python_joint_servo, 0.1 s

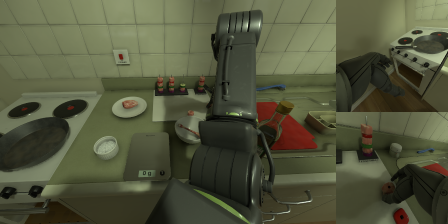R joints 156 50 112 99 -19 -17 -122, 220 -737 32, 39 -9 -91, -24 -97 0, 29, tips 13 11 105, 13 67 106, 5 37 62, -8 34 55, -18 33 50. L joints 113 89 -96 125 87 -60 59, 459 294 211, 9 -46 -88, -98 -18 0, 72, tips 13 3 104, 18 -82 105, 4 -82 105, -11 -82 102, -23 -83 89. Torso joints 748. Base. Head -58 40. Camera 97 -73 498, 41 -65 -64, -85 -53 0
right.servo_j([2.725, 0.876, 1.951, 1.731, -0.330, -0.299, -2.121])
right.gripper.move(0.029)
right.move_thumb(0.013, 0.011, 0.105)
right.move_index(0.013, 0.067, 0.106)
right.move_middle(0.005, 0.037, 0.062)
right.move_ring(-0.008, 0.034, 0.055)
right.move_little(-0.018, 0.033, 0.050)
left.servo_j([1.973, 1.554, -1.682, 2.181, 1.523, -1.042, 1.031])
left.gripper.move(0.072)
left.move_thumb(0.013, 0.003, 0.104)
left.move_index(0.018, -0.082, 0.105)
left.move_middle(0.004, -0.082, 0.105)
left.move_ring(-0.011, -0.082, 0.102)
left.move_little(-0.023, -0.083, 0.089)
torso.move(0.748)
base.move(0.000, 0.000, 0.000)
head.move(-1.011, 0.696)

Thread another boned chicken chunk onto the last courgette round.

right.servo_j([2.702, 0.892, 1.966, 1.721, -0.322, -0.311, -2.121])
right.gripper.move(0.023)
right.move_thumb(0.013, 0.014, 0.105)
right.move_index(0.013, 0.062, 0.106)
right.move_little(-0.018, 0.033, 0.049)
left.servo_j([1.974, 1.556, -1.681, 2.183, 1.523, -1.042, 1.031])
left.move_middle(0.004, -0.083, 0.105)
head.move(-1.009, 0.697)
